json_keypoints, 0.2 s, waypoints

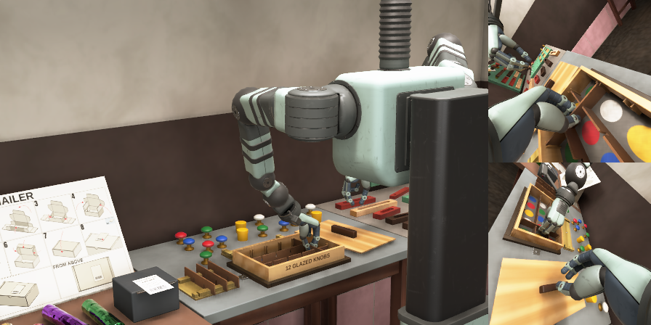R 420 -260 909, -2 0 -100, 62 78 -1, 13, tips 13 26 104, 20 52 105, 5 52 105, -8 34 55. L 413 -73 811, -1 -5 -100, 3 100 -5, 0, tips 13 -34 104, 19 -44 105, 5 -44 105, -8 -35 48. Base. Camera -892 1041 1451, 80 -55 -22, -57 -82 -3
{"right": {"points": [422.1, -260.0, 1029.3, 409.7, -272.5, 909.4, 430.4, -246.7, 909.1], "thumb": [13.0, 26.4, 104.4], "index": [19.8, 52.2, 105.2], "middle": [5.1, 52.0, 105.1], "ring": [-8.2, 33.7, 55.5]}, "left": {"points": [414.1, -67.2, 930.6, 413.4, -63.0, 810.3, 412.8, -82.9, 811.2], "thumb": [13.2, -34.0, 104.2], "index": [19.3, -44.3, 105.2], "middle": [5.4, -43.7, 105.1], "ring": [-8.3, -35.4, 48.3]}, "base": [0.0, 0.0, 0.000]}

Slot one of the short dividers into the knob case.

{"right": {"points": [422.4, -260.1, 1029.1, 409.6, -273.1, 909.3, 430.7, -246.9, 908.9], "thumb": [12.9, 26.6, 104.4], "index": [19.8, 52.4, 105.1], "middle": [4.8, 52.6, 105.0], "ring": [-8.2, 33.6, 55.2]}, "left": {"points": [414.3, -67.4, 924.7, 413.7, -63.3, 804.3, 413.1, -83.3, 805.3], "thumb": [16.2, -57.3, 93.2], "index": [16.8, -33.0, 100.3], "middle": [3.9, -32.5, 98.2], "ring": [-8.2, -35.7, 47.7]}, "base": [0.4, 0.6, 0.000]}
